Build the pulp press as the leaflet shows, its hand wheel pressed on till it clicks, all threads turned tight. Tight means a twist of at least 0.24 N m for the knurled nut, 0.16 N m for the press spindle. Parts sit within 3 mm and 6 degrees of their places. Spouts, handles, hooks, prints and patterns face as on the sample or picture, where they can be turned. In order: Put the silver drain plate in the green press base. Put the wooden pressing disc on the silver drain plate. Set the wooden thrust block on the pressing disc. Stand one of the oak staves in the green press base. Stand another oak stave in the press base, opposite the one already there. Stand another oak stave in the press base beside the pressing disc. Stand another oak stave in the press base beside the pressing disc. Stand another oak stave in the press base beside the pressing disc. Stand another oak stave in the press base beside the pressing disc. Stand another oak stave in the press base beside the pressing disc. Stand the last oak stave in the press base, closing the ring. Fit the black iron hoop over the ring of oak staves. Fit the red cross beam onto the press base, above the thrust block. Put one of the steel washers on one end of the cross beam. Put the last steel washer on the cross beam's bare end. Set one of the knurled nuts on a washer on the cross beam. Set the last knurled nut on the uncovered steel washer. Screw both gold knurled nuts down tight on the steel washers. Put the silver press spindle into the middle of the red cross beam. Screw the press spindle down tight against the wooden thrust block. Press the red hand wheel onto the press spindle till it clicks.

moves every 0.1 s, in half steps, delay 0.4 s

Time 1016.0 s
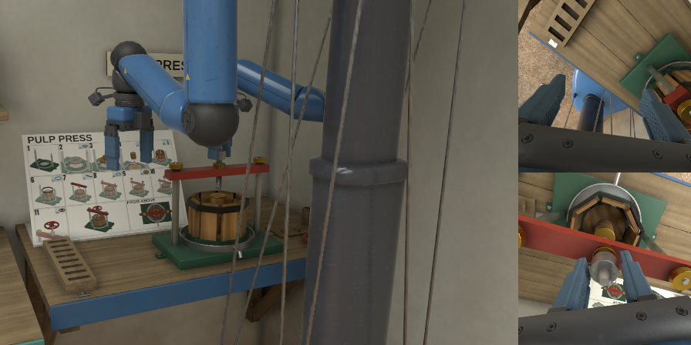C513 R477572589500600500454500411040e549533559 L430570548500600500551500586094e479534488

R500500500500382500500
R502500501500382500500
R500500500500382500500
R501500498500382500500
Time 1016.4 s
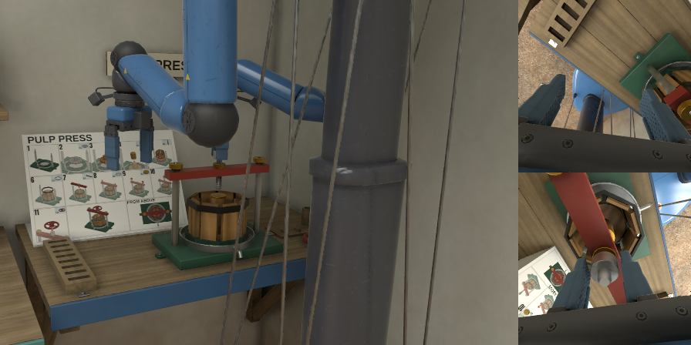C513 R477572589500600500540500408040e549533559 L430570548500600500551500586094e479534488

R500498500500382500500
R500500500500382500500
R500500500500386500500
R500500500500402500500
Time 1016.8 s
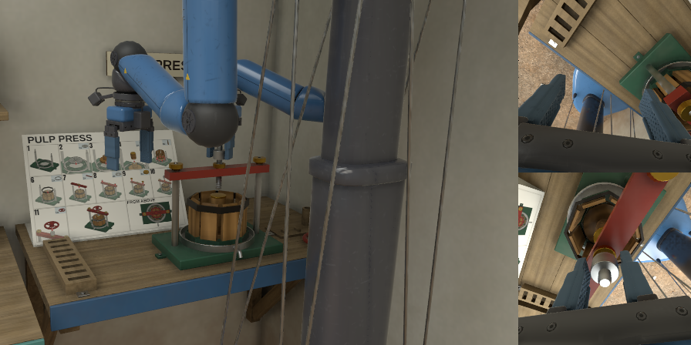C513 R477572589500600500597500474040e549533559 L430570548500600500551500586094e479534488

R500500500500422500460
R500500500499456502500
R501498498499486502500
R503498499500498500500
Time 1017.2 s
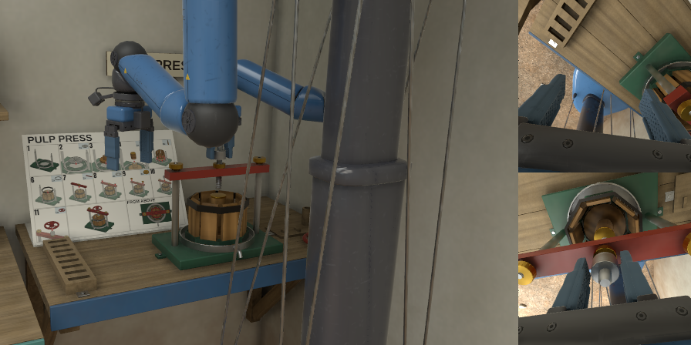C513 R477572589500600500581500558040e549533559 L430570548500600500551500586094e479534488

R501498498500506500500
R501498498500532500500
R501498498500562500500
R501500498500590500500
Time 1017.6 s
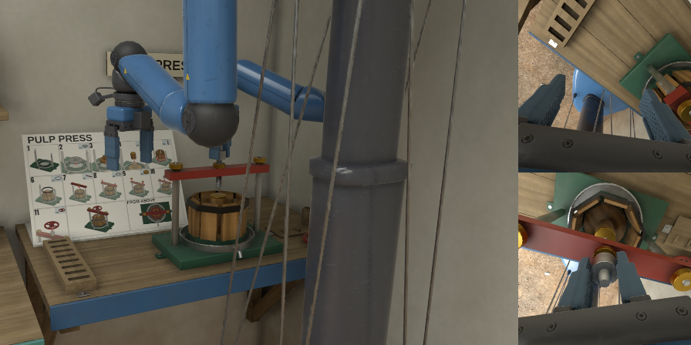C513 R477572589500600500555500584031e549533559 L430570548500600500551500586094e479534488

R501500498500608500500
R501500498500616500500
R501500498500618500500
R501500498500618500500
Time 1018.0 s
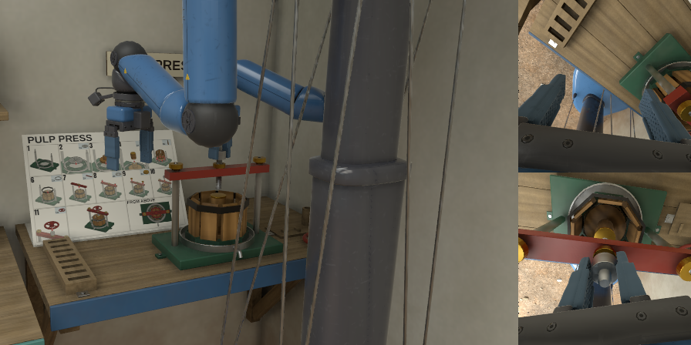C513 R477572589500600500573500568031e549533559 L430570548500600500551500586094e479534488

R501500498500618500500
R501500498500618500500
R501500498500618500500
R500500500500618500500
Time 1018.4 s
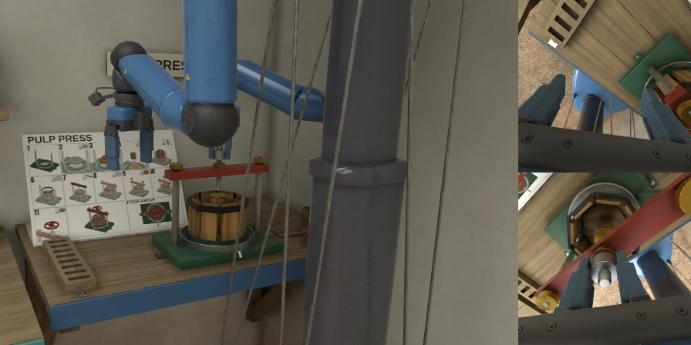C513 R477572589500600500600500490031e549533559 L430570548500600500551500586094e479534488

R500500500500618500500
R500500500500618500500
R500500500500618500500
R500500500500618500500
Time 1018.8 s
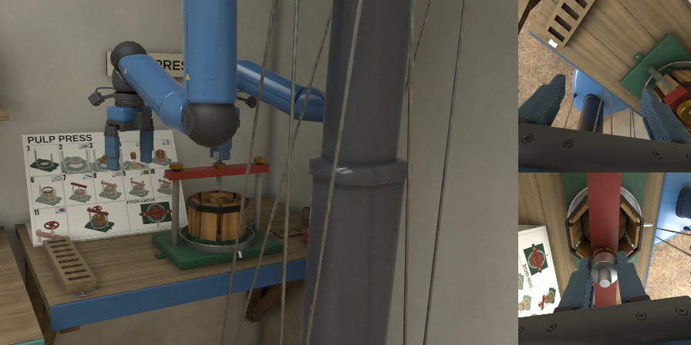C513 R478573589500600500555500416031e549533559 L430570548500600500551500586094e479534488

R500500500500620500500
R500500500500618500500
R500500500500618500500
R500500500500618500500
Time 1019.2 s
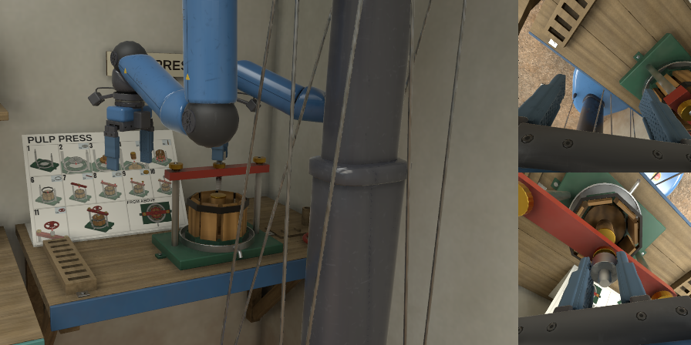C513 R478573589500600500469500405031e549533559 L430570548500600500551500586094e479534488

R500500500500618500500
R500500500500618500500
R500500500500618500500
R500500500500618500500
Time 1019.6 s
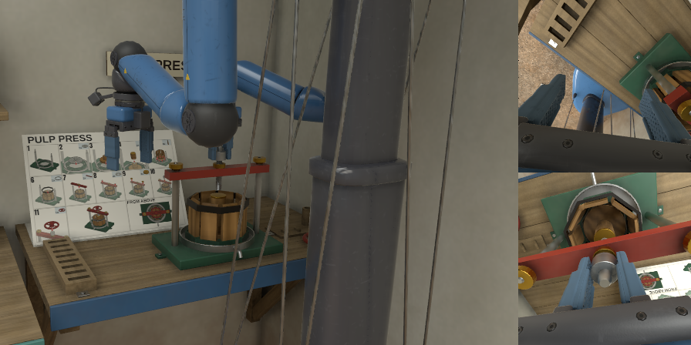C513 R478573589500600500406500465031e549533559 L430570548500600500551500586094e479534488

R502500501500618500500
R502500501500618500500
R502500501500616500500
R502500501500600500500
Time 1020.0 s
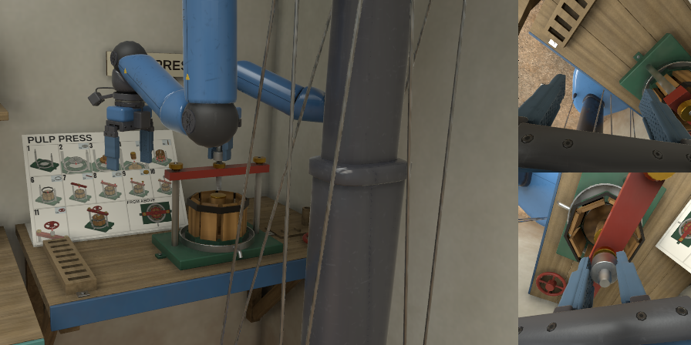C513 R477573589500600500414500551031e549533559 L430570548500600500551500586094e479534488

R502500501500578500500
R502498501500544500500
hold
hold
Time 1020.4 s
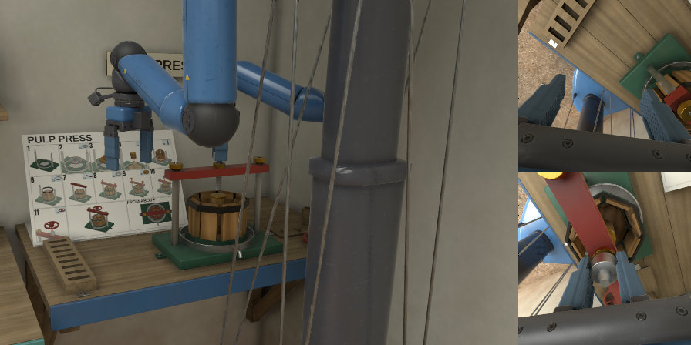C513 R477573589500600500485500599031e549533559 L430570548500600500551500586094e479534488

hold
R501498498500500500510
R501498498500500500509
hold
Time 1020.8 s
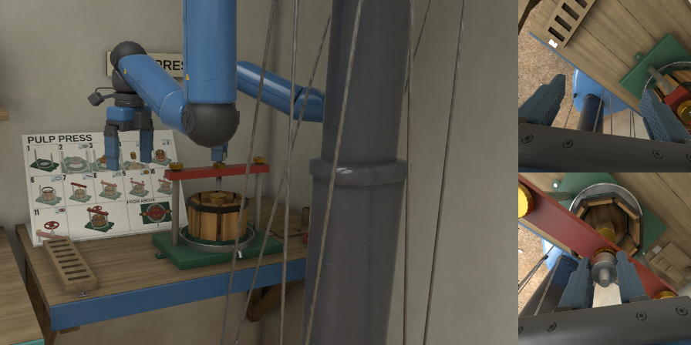C513 R477573589500600500522500598031e549533559 L430570548500600500551500586094e479534488

hold
R500500500500482500500
R500500500500454500500
R500500500500424500500
R500500500500400500500
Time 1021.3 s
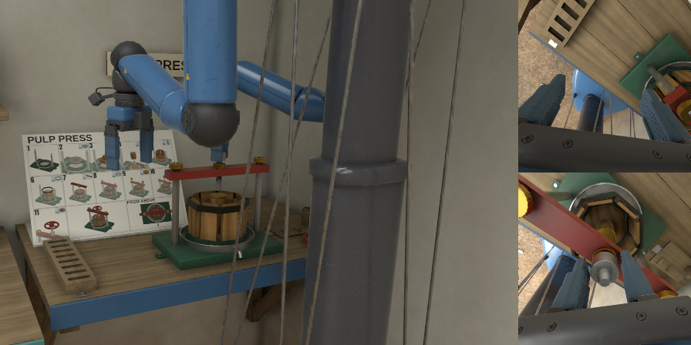C513 R477573589500600500522500598041e549533559 L430570548500600500551500586094e479534488

R500500500500386500500
R500500500500382500500
R500498500500382500500
R500498500500382500500
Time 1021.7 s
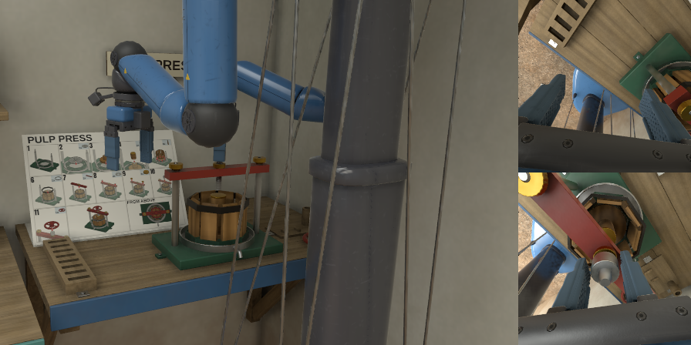C513 R477573589500600500489500599040e549533559 L430570548500600500551500586094e479534488

R500500500500382500500
R500500500500382500500
R500500500500382500500
R500500500500382500500
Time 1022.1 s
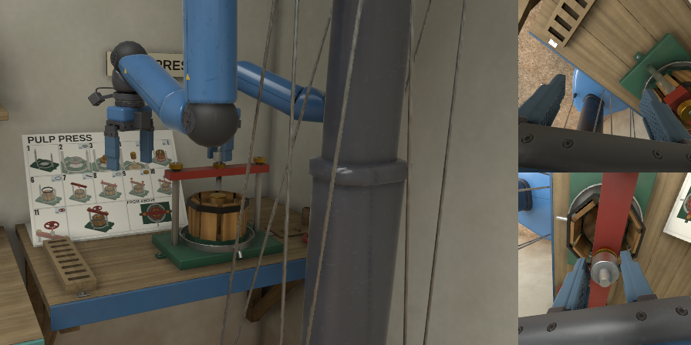C513 R477573589500600500417500555040e549533559 L430570548500600500551500586094e479534488

R502500501500382500500
R500500500500382500500
R500498500500382500500
R500498500500382500500
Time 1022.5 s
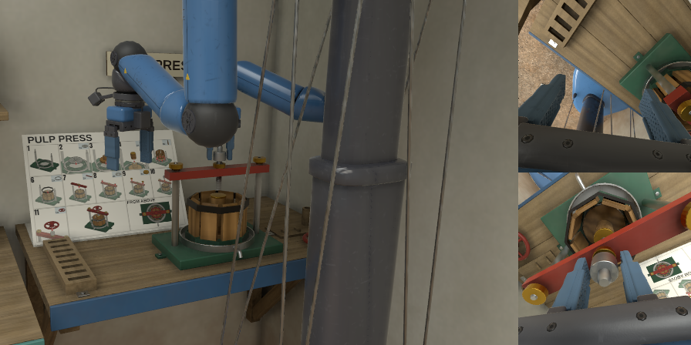C513 R477573589500600500405500470040e549533559 L430570548500600500551500586094e479534488

R500500500500382500500
R500500500500382500500
R500500500500382500500
R500500500500382500500
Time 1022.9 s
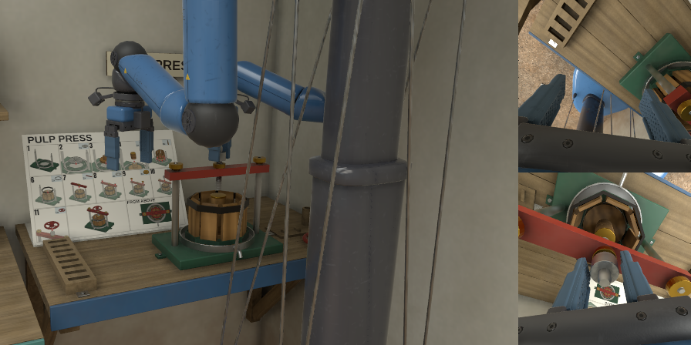C513 R477573589500600500464500407040e549533559 L430570548500600500551500586094e479534488

R501500498500382500500
R501498498500382500500
R500498500500382500500
R500500500500382500500
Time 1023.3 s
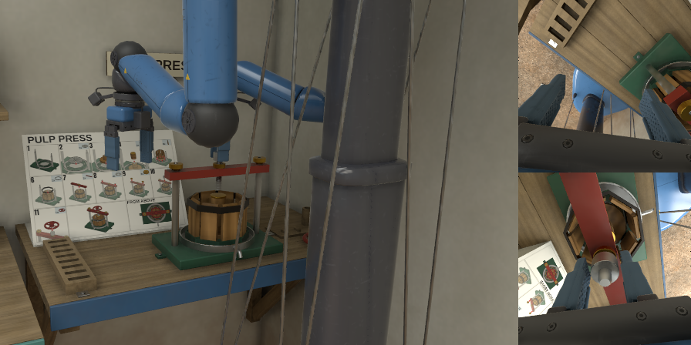C513 R477573589500600500550500414040e549533559 L430570548500600500551500586094e479534488

R500500500500384500500
R500500500500382500500
R500500500500392500500
R500500500499410502500
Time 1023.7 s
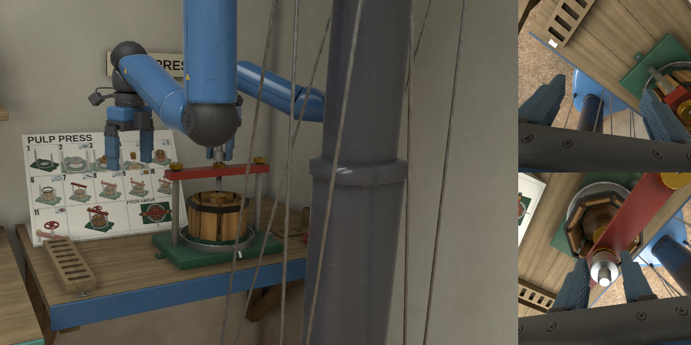C513 R477573589500600500599500485040e549533559 L430570548500600500551500586094e479534488

R500498500499440502460
R502498501500474500500
hold
R500500500500500500500
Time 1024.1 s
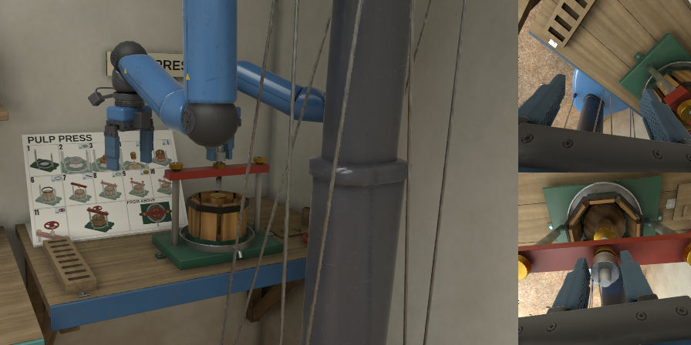C513 R477573589501600500576500565040e549533559 L430570548500600500551500586094e479534488

hold
hold
R500500500500516500500
R500500500500546500500
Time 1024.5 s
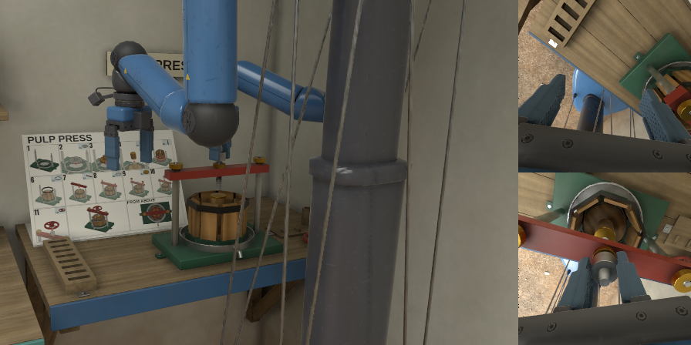C513 R477573589500600500555500584031e549533559 L430570548500600500551500586094e479534488

R500500500500576500500
R500500500500600500500
R500500500500614500500
R500500500500618500500
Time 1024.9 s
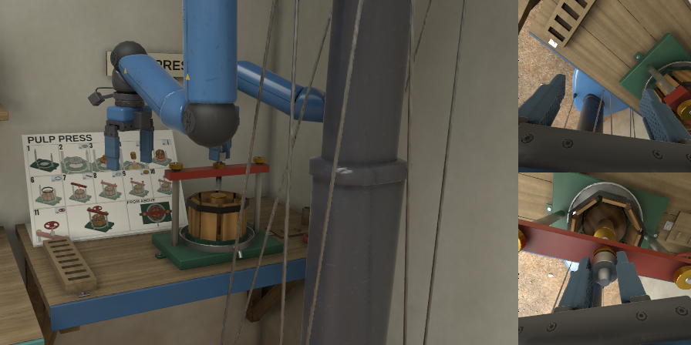C513 R477573589500600500563500578031e549533559 L430570548500600500551500586094e479534488

R500500500500618500500
R500500500501618498500
R500500500501618498500
R500500500500618500500
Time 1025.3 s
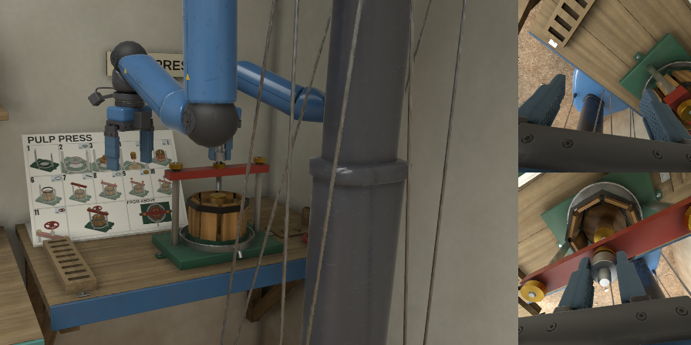C513 R477573589500600500599500512031e549533559 L430570548500600500551500586094e479534488

R500500500500618500500
R500500500501618498500
R500500500500618500500
R500502500500618500500
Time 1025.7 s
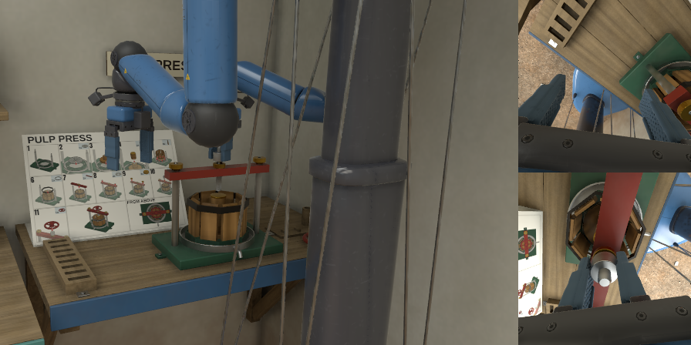C513 R477573589499600500572500430031e549533559 L430570548500600500551500586094e479534488

R500502500500618500500
R500502500500618500500
R500502500500618500500
R500502500500618500500
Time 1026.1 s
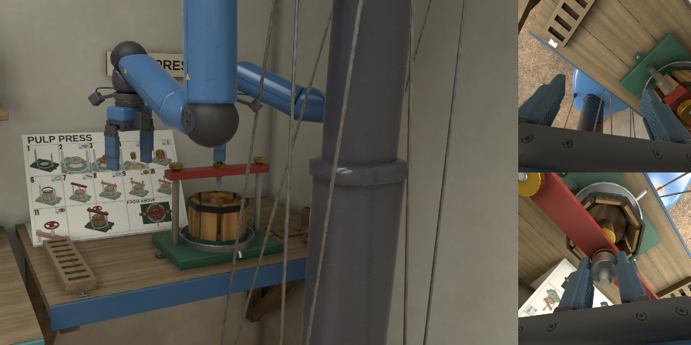C513 R477573589500600500491500400031e549533558 L430570548500600500551500586094e479534488

R500502500500618500500
R500500500500618500500
R500500500500618500500
R500500500500618500500
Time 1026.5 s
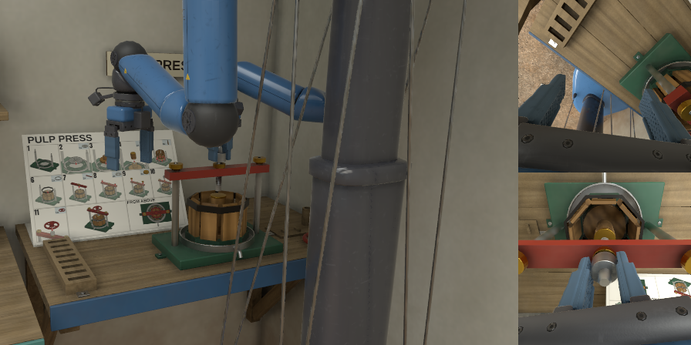C513 R477574589500600501417500445031e549533559 L430570548500600500551500586094e479534488

R500500500500618500500
R500500500500618500500
R500500500500618500500
R500500500500618500500
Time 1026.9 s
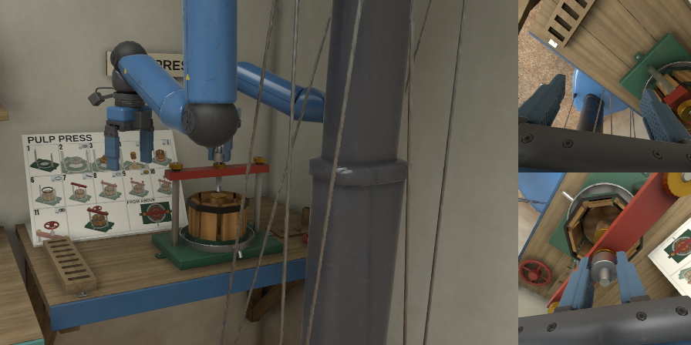C513 R477574589500600500405500530031e549533559 L430570548500600500551500586094e479534488

R500500500500608500500
R500500500500590500500
R500500500500562500500
R500500500500528500500
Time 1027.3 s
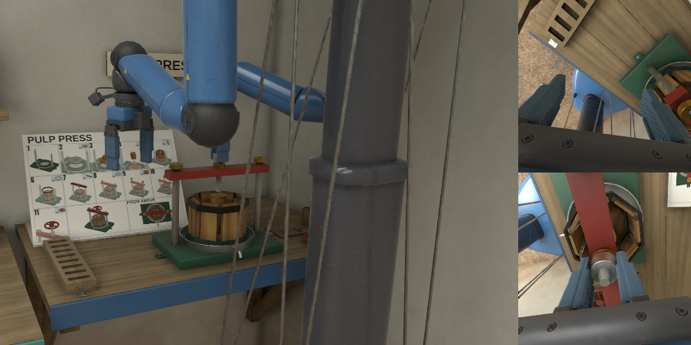C513 R477574589500600500464500593031e549533559 L430570548500600500551500586094e479534488

hold
hold
R500500500500500500510
R500500500500500500509
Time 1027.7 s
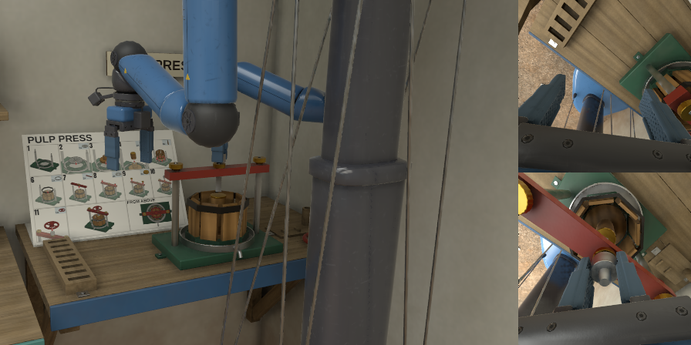C513 R477574589500600500521500598031e549533559 L430570548500600500551500586094e479534488

hold
hold
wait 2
R501500498500496500500
R501500498500470500500
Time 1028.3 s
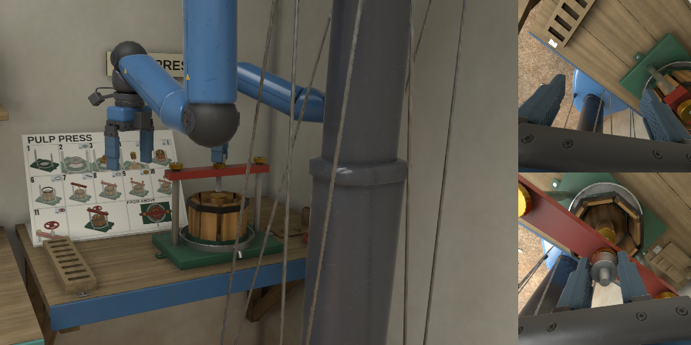C513 R477574589500600500521500598040e549533559 L430570548500600500551500586094e479534488

R500500500500438500500
R500500500500410500500
R500498500500392500500
R500498500500384500500
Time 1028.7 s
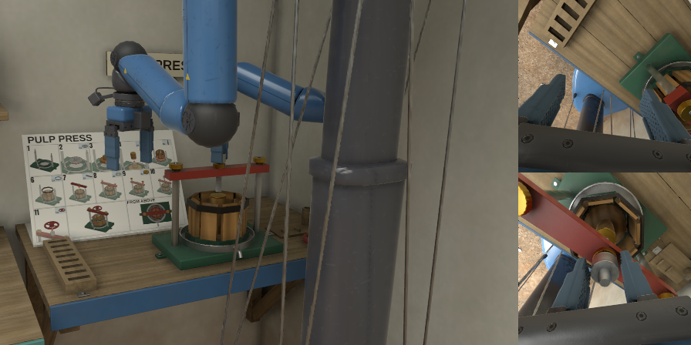C513 R478574589500600500517500599040e549533559 L430570548500600500551500586094e479534488

R500500500500382500500
R500500500500382500500
R500500500500382500500
R500500500500382500500
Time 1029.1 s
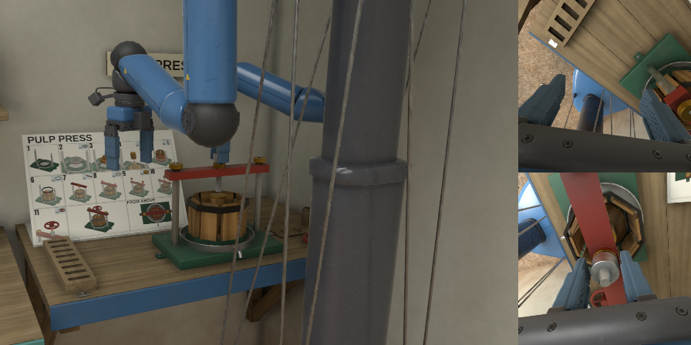C513 R477574589500600500449500586040e549533559 L430570548500600500551500586094e479534488

R500500500498382499500
R500498500498382499500
R500498500500382500500
R500500500500382500500
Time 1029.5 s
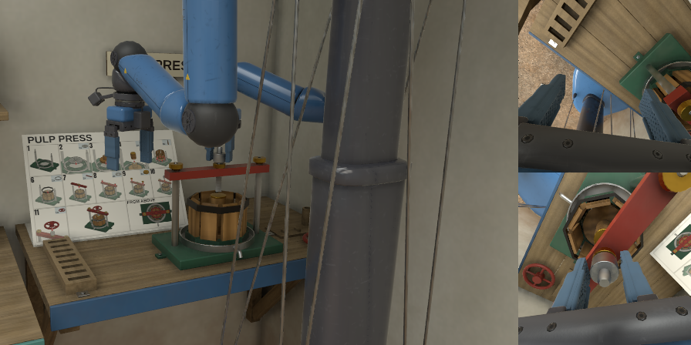C513 R477574589500600501401500514040e549533558 L430570548500600500551500586094e479534488

R500500500500382500500
R500500500500382500500
R503500499500382500500
R503500499500382500500
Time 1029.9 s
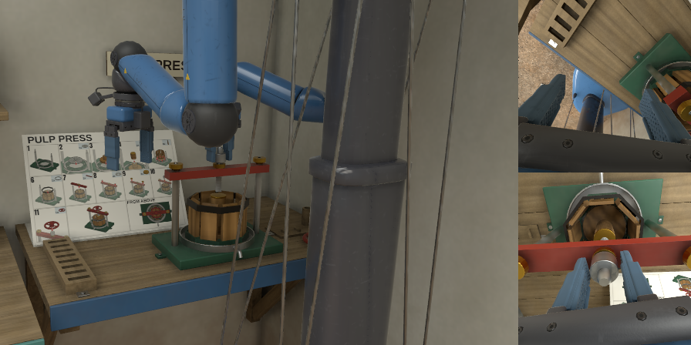C513 R477574589500600500427500432040e549533559 L430570548500600500551500586094e479534488

R500498500500382500500
R500498500500382500500
R500500500500382500500
R500500500500382500500
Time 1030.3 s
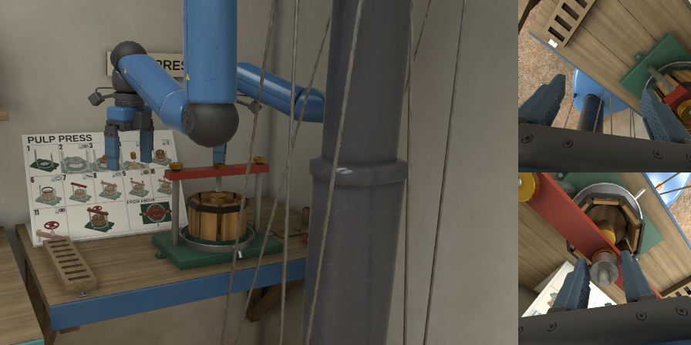C513 R478574589500600500507500400040e549533558 L430570548500600500551500586094e479534488

R500500500500382500500
R500500500500382500500
R500500500500382500500
R500498500500382500500
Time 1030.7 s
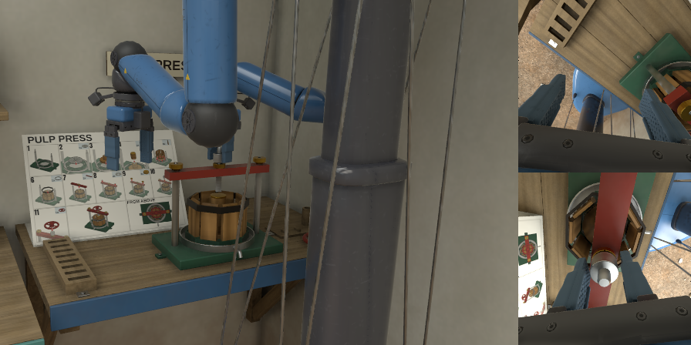C513 R478574589500600500582500443040e549533558 L430570548500600500551500586094e479534488

R500498500500384500500
R500500500500400500500
R500500500500424500460
R500500500500456500500
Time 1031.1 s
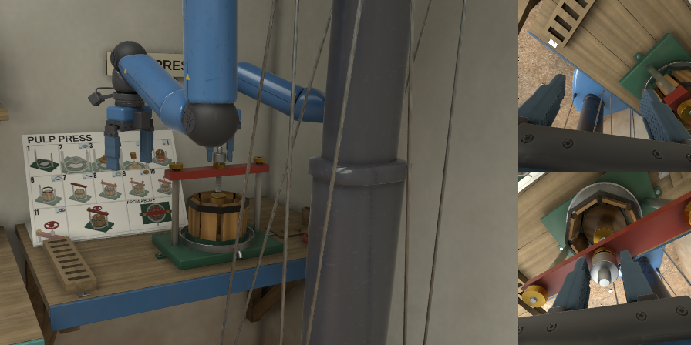C513 R478574589500600500596500529040e549533559 L430570548500600500551500586094e479534488

hold
hold
R500500500500506500500
R500500500500532500500
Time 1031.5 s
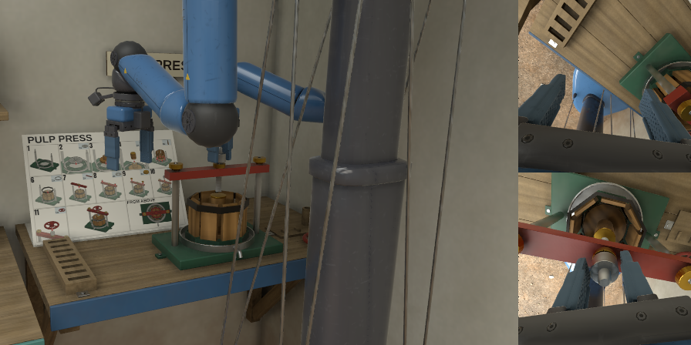C513 R477574589500600500557500582039e549533559 L430570548500600500551500586094e479534488

R500500500500562500500
R500500500500590500500
R500500500500608500500
R500500500500616500500
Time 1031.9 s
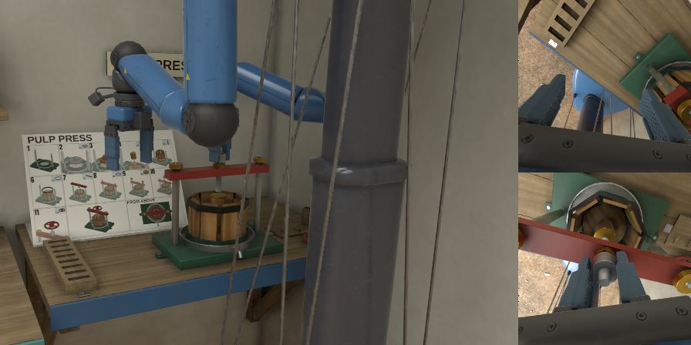C513 R477574589500600500559500581031e549533559 L430570548500600500551500586094e479534488

R500500500500618500500
R500500500500618500500
R500500500500618500500
R500500500500618500500
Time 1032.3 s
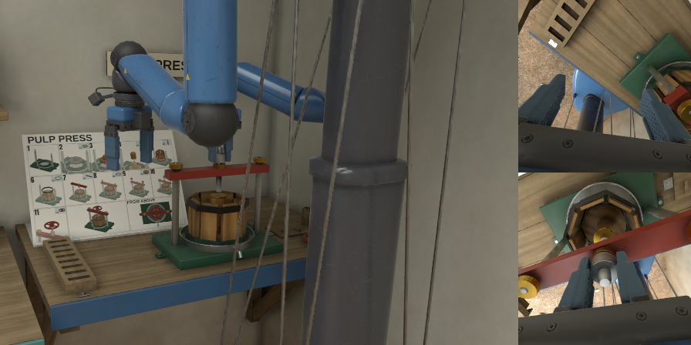C513 R477574589500600500597500523031e549533559 L430570548500600500551500586094e479534488

R500500500500618500500
R500500500500618500500
R500500500500618500500
R500500500500620500500
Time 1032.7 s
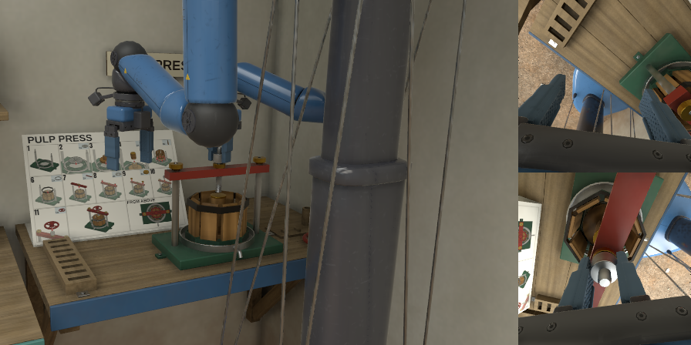C513 R477574589500600500579500439031e549533559 L430570548500600500551500586094e479534488

R500500500500618500500
R500500500500618500500
R500500500500618500500
R500500500500618500500
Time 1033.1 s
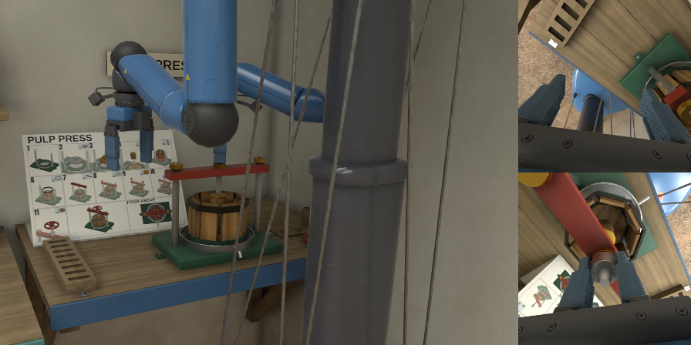C513 R477574589500600500502500400031e550533558 L430570548500600500551500586094e479534488

R500500500500618500500
R500500500500618500500
R500500500500618500500
R500500500500618500500
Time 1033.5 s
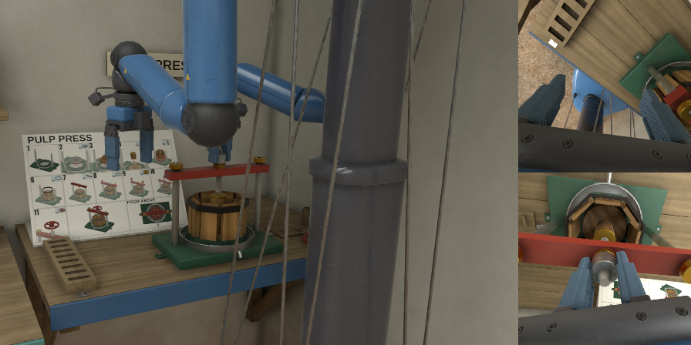C513 R477575589500600500423500436031e550533558 L430570548500600500551500586094e479534488

R500500500500618500500
R500500500500618500500
R500500500500618500500
R500500500500618500500
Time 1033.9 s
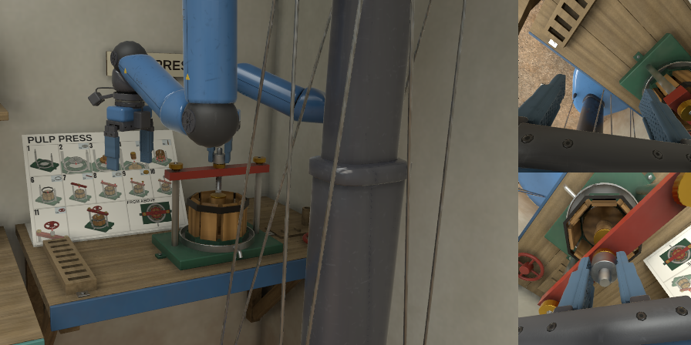C513 R477575589500600500402500520031e550533558 L430570548500600500551500586094e479534488

R500500500500616500500
R500500500500600500500
R500500500500578500500
R500500500500544500500
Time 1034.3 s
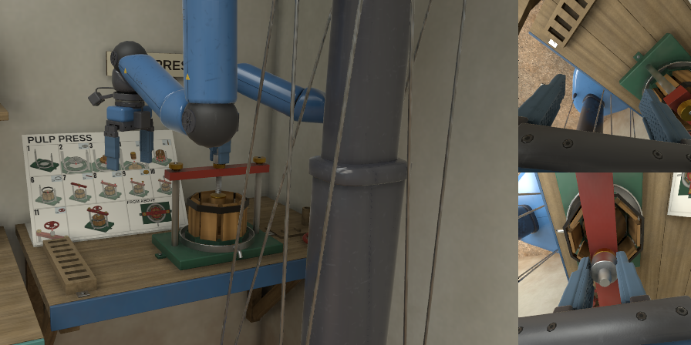C513 R477575589500600500454500589031e549533558 L430570548500600500551500586094e479534488

hold
hold
R500500500500500500510
R500500500500500500509
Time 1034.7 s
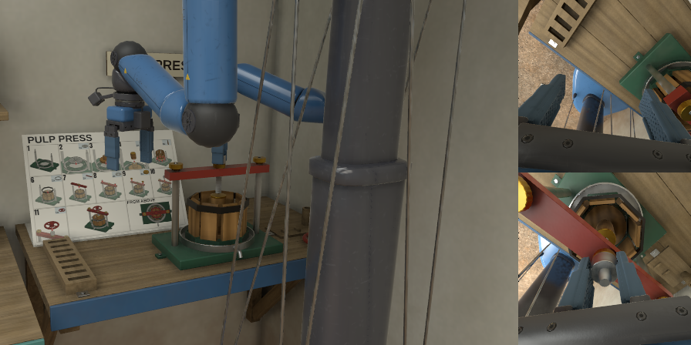C513 R477575589500600500519500598031e549533558 L430570548500600500551500586094e479534488

hold
hold
R500500500500496500500
R501500498500476500500
R501498498500452500500
